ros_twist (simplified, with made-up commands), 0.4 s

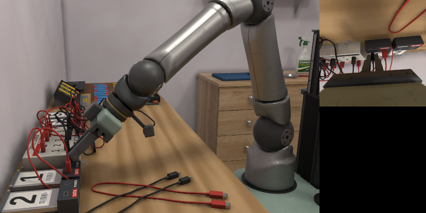R 604 176 59, 71 2 -71, -2 100 0, 11. Camera 538 867 335, -17 -95 -25, -99 17 0

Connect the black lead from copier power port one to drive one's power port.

twist: {linear: {x: 0.003, y: -0.001, z: -0.046}, angular: {x: -0.01, y: 0.05, z: 0.00}}
gripper: {position: 0.000}
